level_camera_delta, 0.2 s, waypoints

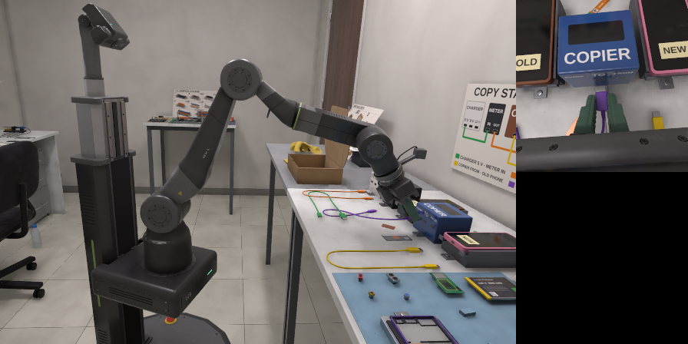R 417 323 780, 58 81 4, 7 0 -100, 15. Base. Camera 382, 1 27 96, 100 -4 0

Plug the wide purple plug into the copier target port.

R503506501500500500485 B500500500
